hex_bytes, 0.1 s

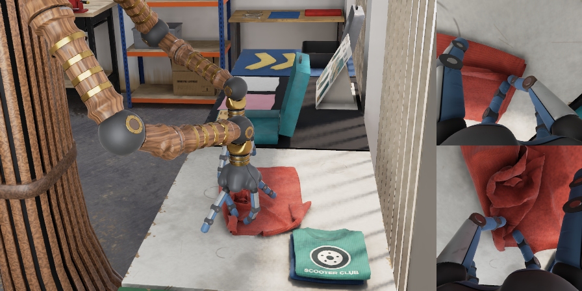R 38 888 1551, 0 100 0, 68 0 -73, 29, tips 0 -24 178, 146 0 158, 0 25 179, -146 0 157. L 40 879 1916, 0 100 0, -84 0 54, 0, tips 0 9 180, 116 0 177, 0 -10 179, -116 0 177. Base. Camera 911, -1 39 92, 100 3 0

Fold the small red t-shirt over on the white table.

800800800800800800E0C8008287FC8008008008007E1800800800800800800800800800800FFF800800800800800800800800800800800800800800800
